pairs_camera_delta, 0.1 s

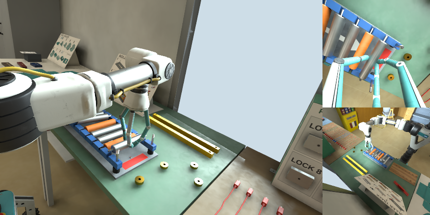R -105 131 654, -16 91 38, 74 37 -57, 16, tips 0 -33 199, 4 4 199, -4 3 199. Base. Camera 453, 16 -91 -38

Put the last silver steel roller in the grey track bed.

position x=-2 y=+10 z=+4 rotation rx=+0.1 ry=+0.0 rz=+0.0 grip=+6 thumb thumb_x=+0 thumb_y=+17 thumb_z=-4 index index_x=-20 index_y=-12 index_z=-10 middle middle_x=+20 middle_y=-12 middle_z=-10 | base forward=+0 left=+0 turn_left=+0.0
